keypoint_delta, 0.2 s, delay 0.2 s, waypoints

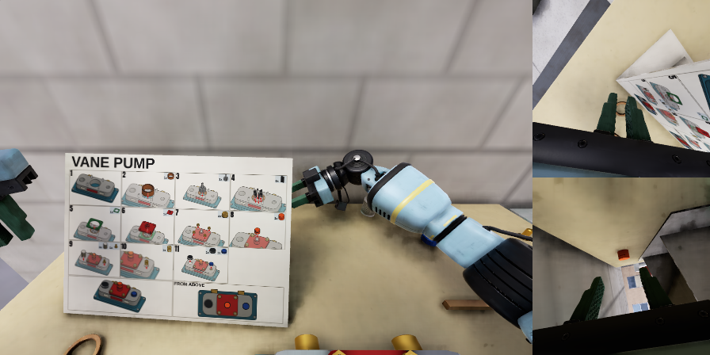R 52 326 430, -88 48 0, 1 1 -100, 52. L -386 221 205, 0 100 1, 87 0 50, 14. Base. Camera 407, 0 51 86, 100 0 0

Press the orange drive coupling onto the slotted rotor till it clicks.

R420504497501501502500502502 L499500500501500500501501500 B500500500
